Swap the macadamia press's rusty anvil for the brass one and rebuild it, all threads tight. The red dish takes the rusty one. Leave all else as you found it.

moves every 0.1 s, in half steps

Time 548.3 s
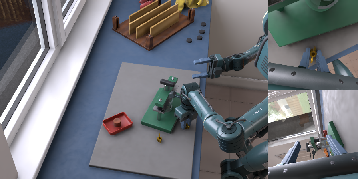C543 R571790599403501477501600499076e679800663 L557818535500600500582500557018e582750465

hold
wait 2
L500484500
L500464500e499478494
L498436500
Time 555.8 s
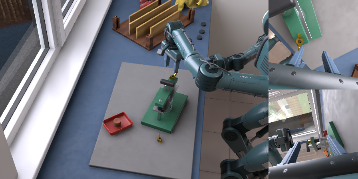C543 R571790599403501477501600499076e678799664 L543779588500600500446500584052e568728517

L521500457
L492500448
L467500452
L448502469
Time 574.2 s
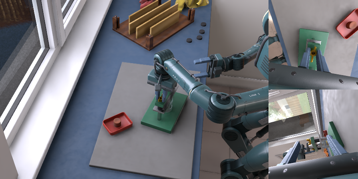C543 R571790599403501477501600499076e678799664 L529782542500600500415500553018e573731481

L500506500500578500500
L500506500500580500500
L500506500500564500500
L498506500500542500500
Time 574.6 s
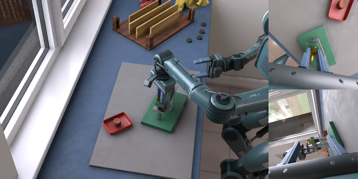C543 R571790599403501477501600499076e678799664 L529782542500600500453500588018e573731481

L498506500500522500500
hold
hold
L500506500500500500534
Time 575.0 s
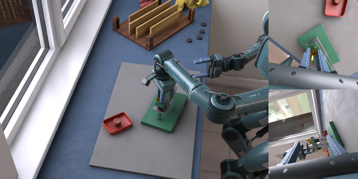C543 R571790599403501477501600499076e678799664 L529782541500600500462500592018e573731481

hold
hold
hold
hold
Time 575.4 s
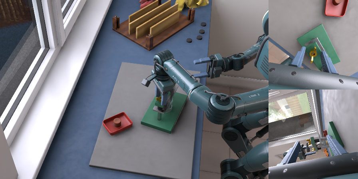C543 R571790599403501477501600499076e678799664 L529782542500600500462500592048e573731480

hold
hold
L498492500
L498484498
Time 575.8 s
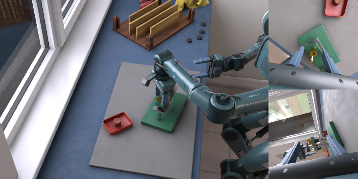C543 R571790599403501477501600499076e678799664 L529781541500600500462500592052e573731480

L503480494
L506484491
L515490492e506488487
L526496492
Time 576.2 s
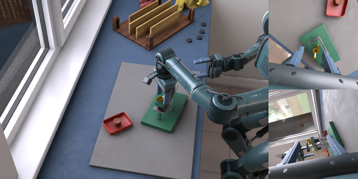C543 R571790599403501477501600499076e678799664 L531778540500600500462500592052e574729479

L540500488
L546502481
L530502466
L506500454
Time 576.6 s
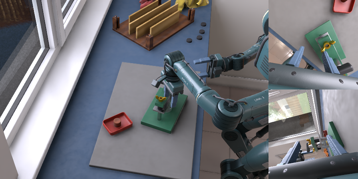C543 R571790599403501477501600499076e678799664 L538779535499600500462500593052e577729472

L478500452500500498500
L454502462
L442502484
L444502509
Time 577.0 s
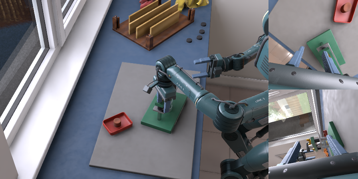C543 R571790599403501477501600499076e678799664 L529779529500600500462500592052e578730471

L464500533
L486500546e481490541
L514500549
L540500543
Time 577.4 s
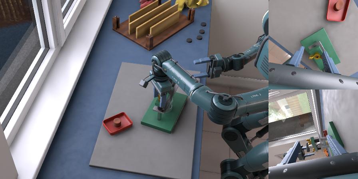C543 R571790599403501477501600499076e678799664 L528779537500600500462500592052e574729478

L555500521
L559500500
L545500473
L522500455
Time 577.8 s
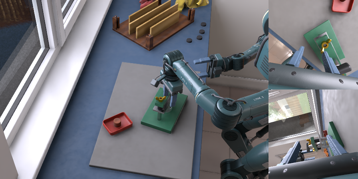C543 R571790599403501477501600499076e678799664 L537779536499600500462500592052e576729473

L492500450
L467502456
L448502473
L440502492
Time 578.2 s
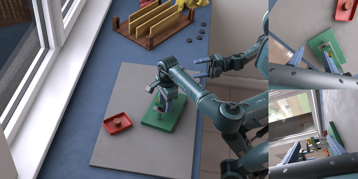C543 R571790599403501477501600499076e678799664 L530779529500600500462500593052e578730470

L450500520
L471500542
L502500551e487490532
L529500547
